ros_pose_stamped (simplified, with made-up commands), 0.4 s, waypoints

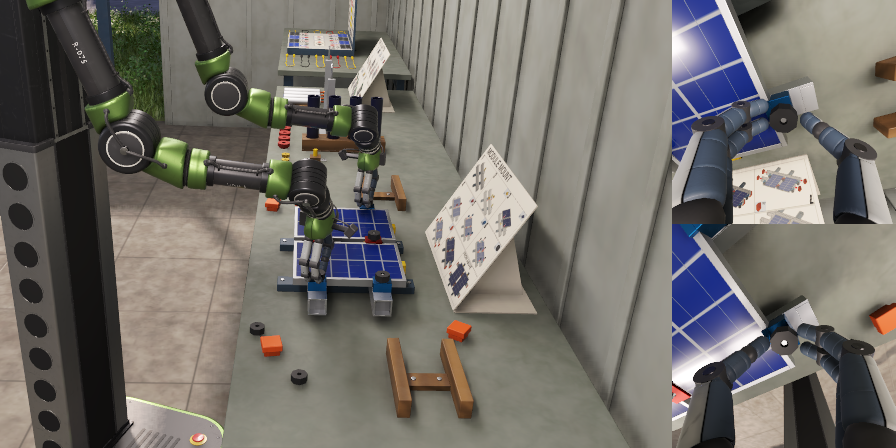R 522 15 103, 0 -1 -100, -9 -100 1, 32, tips 0 -25 145, 12 23 147, -12 25 147. L 507 463 102, 0 -1 -100, 7 100 -1, 35, tips 0 27 145, 12 -25 147, -12 -24 147. Base. Camera 951 -1322 845, -26 88 -41, 95 30 5
right_pose: {position: {x: 0.5218, y: 0.0146, z: 0.1030}, orientation: {x: 0.999, y: -0.046, z: 0.000, w: 0.006}}
right_gripper: {position: 0.0317}
right_thumb: {thumb_x: 0.0000, thumb_y: -0.0246, thumb_z: 0.1451}
right_index: {index_x: 0.0115, index_y: 0.0230, index_z: 0.1465}
right_middle: {middle_x: -0.0115, middle_y: 0.0253, middle_z: 0.1467}
left_pose: {position: {x: 0.5074, y: 0.4629, z: 0.1016}, orientation: {x: 0.035, y: 0.999, z: -0.006, w: 0.000}}
left_gripper: {position: 0.0346}
left_thumb: {thumb_x: 0.0000, thumb_y: 0.0268, thumb_z: 0.1452}
left_index: {index_x: 0.0115, index_y: -0.0254, index_z: 0.1470}
left_middle: {middle_x: -0.0115, middle_y: -0.0244, middle_z: 0.1468}
base: {forward: 0.0000, left: 0.0000, turn_left: 0.000}

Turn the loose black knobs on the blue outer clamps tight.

right_pose: {position: {x: 0.5211, y: 0.0146, z: 0.1034}, orientation: {x: 0.885, y: 0.466, z: 0.000, w: -0.001}}
right_gripper: {position: 0.0339}
right_thumb: {thumb_x: 0.0000, thumb_y: -0.0258, thumb_z: 0.1450}
right_index: {index_x: 0.0115, index_y: 0.0245, index_z: 0.1465}
right_middle: {middle_x: -0.0115, middle_y: 0.0261, middle_z: 0.1467}
left_pose: {position: {x: 0.5082, y: 0.4633, z: 0.1028}, orientation: {x: -0.476, y: 0.880, z: -0.001, w: 0.003}}
left_gripper: {position: 0.0367}
left_thumb: {thumb_x: 0.0000, thumb_y: 0.0271, thumb_z: 0.1452}
left_index: {index_x: 0.0115, index_y: -0.0260, index_z: 0.1470}
left_middle: {middle_x: -0.0115, middle_y: -0.0250, middle_z: 0.1467}
base: {forward: -0.0001, left: -0.0003, turn_left: 0.000}
